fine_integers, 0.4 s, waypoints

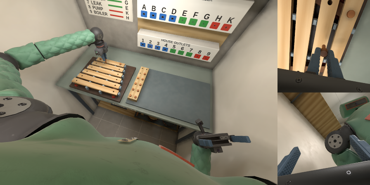R 270 -244 1220, -19 5 98, -39 91 -12, 110. L 723 522 988, 0 -1 -100, 100 -1 0, 16. Base. Camera 122 27 1631, 50 16 -85, 31 -95 0
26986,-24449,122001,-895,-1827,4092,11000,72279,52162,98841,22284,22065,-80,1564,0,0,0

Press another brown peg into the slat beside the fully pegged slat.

27004,-24480,121995,-896,-1830,4093,11000,71662,61678,98118,22306,22081,56,21,-4,2,-1
